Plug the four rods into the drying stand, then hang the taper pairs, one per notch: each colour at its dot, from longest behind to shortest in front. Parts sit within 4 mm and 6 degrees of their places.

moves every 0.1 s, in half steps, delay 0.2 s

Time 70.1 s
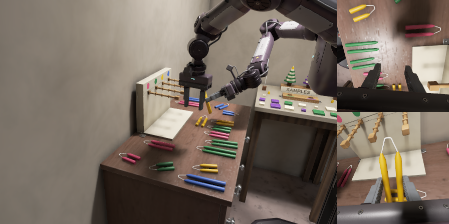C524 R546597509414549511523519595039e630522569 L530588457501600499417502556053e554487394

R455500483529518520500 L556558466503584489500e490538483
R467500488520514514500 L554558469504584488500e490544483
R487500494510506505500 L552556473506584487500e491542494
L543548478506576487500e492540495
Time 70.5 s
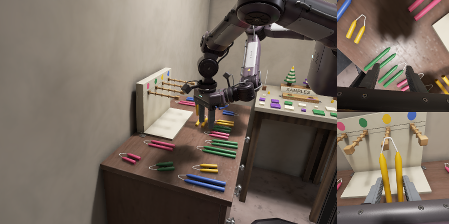C524 R535597505410530531533503594039e605521548 L542601449508600497467505594053e552495388

L531534486505564490500e494530501
L519520493505544492500
L508508498503520498500
L502500499
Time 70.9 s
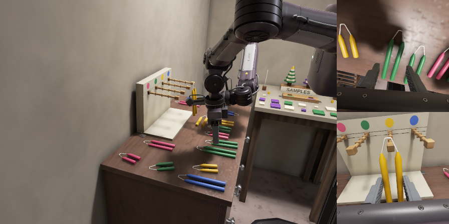C524 R533597505410527535536499593039e603522544 L550612444515599495524501597053e551503386

hold
hold
hold
hold
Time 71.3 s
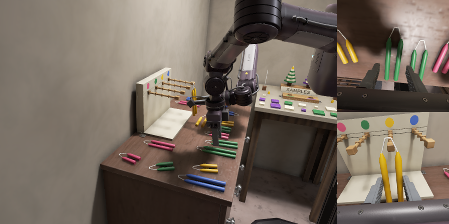C524 R533597505410527535536500593039e603522544 L551613444516599495532500595053e551503386

R505498501 L502498503
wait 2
R503498501 L503498501
hold
R501498502 L503502501
R488498507498500501500 L510526496
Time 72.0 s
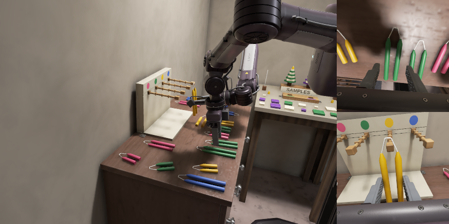C524 R533597505410527535536500593039e603522545 L551613444516599495532500595053e551503386

R471498513 L516550495
R448498522501500506500 L512550497
R429498529506500513500 L506536499
R420496530505500516500 L502522499500500500500
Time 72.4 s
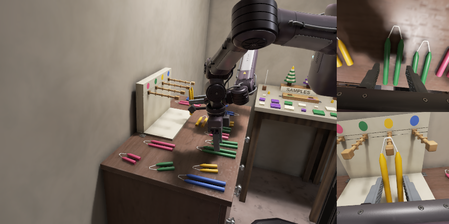C524 R528597507410526535536500593039e605524547 L553620443516599495532500595053e550507387

R419496528504500514500 L502512499500500500460
R423494528e508540498 L503504501500500500460
R432494527 L503500501500500500460
R455502523
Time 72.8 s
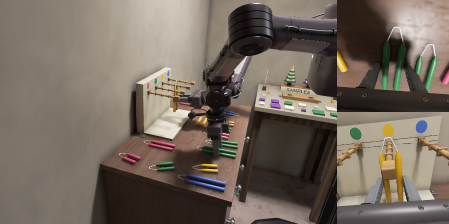C524 R510597514408515536537501593039e603529544 L553625443516599495532500595053e549510389

R480510510
R496516500
R501518497
R502510499
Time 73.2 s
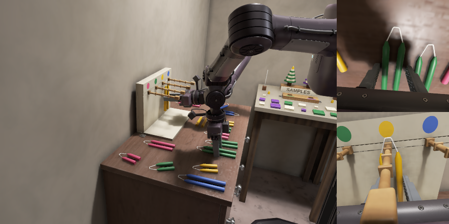C524 R501598518408516536536501593039e605534544 L553625444516599495532500595053e549511389

L502498499500500500460
L502498499500500500490
L503498501498500501490
L503498501498500501490
